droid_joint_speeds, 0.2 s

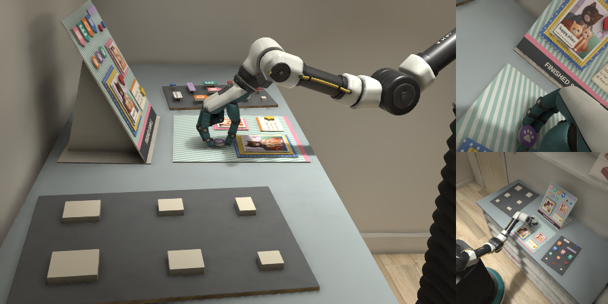R joints 53 -3 62 -9 -73 11, 701 -221 18, 0 0 -100, 98 -17 0, 23, tips 15 27 124, 24 66 126, 6 65 125, -10 42 58, -21 41 53. Torso joints 273. Base. Camera 1007 960 506, -25 -89 -39, -97 25 4

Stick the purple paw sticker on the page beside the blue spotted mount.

[0.00, 0.00, 0.00, 0.00, 0.00, 0.00, 0.71, 0.000, -0.009, 0.001, 0.001, 0.015, 0.002, 0.000, 0.015, 0.000, 0.000, 0.000, 0.000, 0.000, 0.000, 0.000, 0.000, 0.000, 0.000, 0.00]
